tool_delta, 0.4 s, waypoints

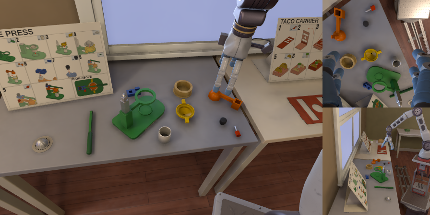R 234 412 497, 0 100 0, -32 0 -95, 126, tips 18 -74 147, 18 74 147, -18 74 147, -18 -74 147. Base. Camera 1565, 5 76 64, 100 -6 0

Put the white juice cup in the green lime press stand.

R500500500 B528515477
